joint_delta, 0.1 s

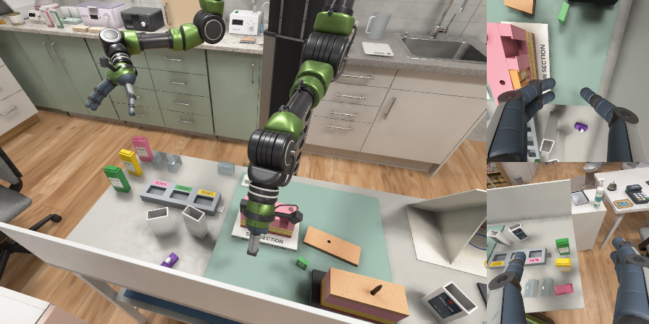R joints 29 3 91 64 -96 26, 581 -289 256, 77 28 -58, 34 -94 0, 126, tips 0 -75 146, 12 74 147, -12 74 147. L joints 7 17 68 -10 -46 -164, 632 303 134, 0 0 -100, 95 32 0, 38, tips 0 28 145, 12 -27 146, -12 -27 147. Torso joints 830. Base. Camera 877 432 660, -58 -41 -70, -58 82 0

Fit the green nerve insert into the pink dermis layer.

R499496507500500502500i500500500m500500500 L503497505504499497501t500499500i500500500m500500500 B495510494
